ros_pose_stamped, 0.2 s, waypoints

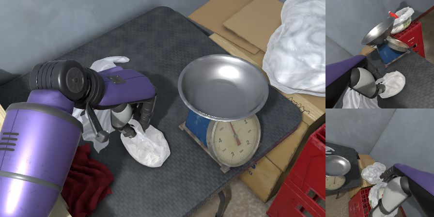R 751 76 454, 0 0 -100, 100 0 0, 168, tips 26 -18 216, 37 182 218, 7 183 219, -22 184 213, -49 181 180. L 816 635 79, 0 0 -100, -77 64 0, 0, tips 26 -66 217, 37 -89 220, 8 -85 218, -22 -88 213, -49 -169 186. Camera 274 475 918, 59 9 -80, 12 -99 -2
right_pose: {position: {x: 0.7511, y: 0.0762, z: 0.4537}, orientation: {x: 0.707, y: 0.707, z: -0.001, w: 0.000}}
right_gripper: {position: 0.1680}
right_thumb: {thumb_x: 0.0262, thumb_y: -0.0185, thumb_z: 0.2162}
right_index: {index_x: 0.0369, index_y: 0.1823, index_z: 0.2183}
right_middle: {middle_x: 0.0069, middle_y: 0.1831, middle_z: 0.2193}
right_ring: {ring_x: -0.0219, ring_y: 0.1838, ring_z: 0.2128}
right_little: {little_x: -0.0491, little_y: 0.1807, little_z: 0.1800}
left_pose: {position: {x: 0.8162, y: 0.6354, z: 0.0791}, orientation: {x: -0.424, y: 0.906, z: 0.002, w: 0.000}}
left_gripper: {position: 0.0000}
left_thumb: {thumb_x: 0.0258, thumb_y: -0.0661, thumb_z: 0.2169}
left_index: {index_x: 0.0372, index_y: -0.0892, index_z: 0.2200}
left_middle: {middle_x: 0.0076, middle_y: -0.0854, middle_z: 0.2181}
left_ring: {ring_x: -0.0217, ring_y: -0.0877, ring_z: 0.2127}
left_little: {little_x: -0.0487, little_y: -0.1686, little_z: 0.1863}

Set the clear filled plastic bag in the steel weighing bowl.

right_pose: {position: {x: 0.7510, y: 0.0761, z: 0.4538}, orientation: {x: 0.707, y: 0.707, z: 0.000, w: 0.000}}
left_pose: {position: {x: 0.8163, y: 0.6358, z: 0.1141}, orientation: {x: -0.424, y: 0.906, z: 0.002, w: 0.000}}
left_thumb: {thumb_x: 0.0284, thumb_y: -0.0887, thumb_z: 0.2089}
left_index: {index_x: 0.0354, index_y: -0.0740, index_z: 0.2141}
left_middle: {middle_x: 0.0080, middle_y: -0.0809, middle_z: 0.2161}
left_ring: {ring_x: -0.0218, ring_y: -0.0885, ring_z: 0.2128}
left_little: {little_x: -0.0487, little_y: -0.1676, little_z: 0.1863}
